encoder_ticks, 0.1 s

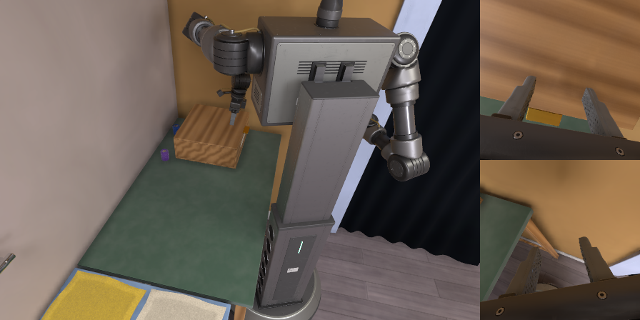R joints -33 14 -3 133 -13 -54 16, 341 -248 188, 68 13 -72, 20 -98 2, 50. L joints 85 15 -126 101 -61 -15 -112, 452 179 173, 4 11 -99, 95 -31 0, 62. Torso joints 941. Base. Camera -757 387 969, 74 -16 -65, -16 -99 6
1677,2208,2015,3566,1898,1433,2232,50,3014,2220,614,3202,1359,1882,770,62,941,0,0,2048

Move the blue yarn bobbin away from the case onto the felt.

1677,2205,2015,3565,1900,1433,2228,50,3007,2286,632,3169,1354,1888,691,59,942,0,0,2048
